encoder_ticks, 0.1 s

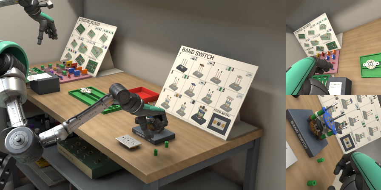R joints -34 31 80 111 58 -71 -35, 197 -712 911, -4 -40 -92, 96 -27 8, 14, tips 17 26 106, 18 68 108, 7 43 74, -10 40 66, -22 40 58. L joints 121 13 -81 90 -105 95 -105, 506 -67 1127, 0 0 -100, -100 0 0, 96, tips 15 12 123, 21 -106 124, 4 -106 125, -13 -107 122, -28 -104 102. Torso joints 212. Base. Camera -989 -1151 1525, 87 36 -34, 39 -92 1
1662,2400,2962,3307,2706,1246,1651,14,17,26,106,18,68,108,7,43,74,-10,40,66,-22,40,58,3422,2194,1127,3071,850,3132,856,96,15,12,123,21,-106,124,4,-106,125,-13,-107,122,-28,-104,102,212,0,0,2048

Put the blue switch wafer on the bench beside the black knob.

1679,2466,2993,3231,2754,1150,1754,15,17,27,106,18,68,108,7,43,75,-10,40,65,-21,40,59,3422,2194,1127,3071,850,3132,856,96,15,12,123,21,-106,124,4,-106,125,-13,-107,122,-28,-104,102,212,0,0,2048
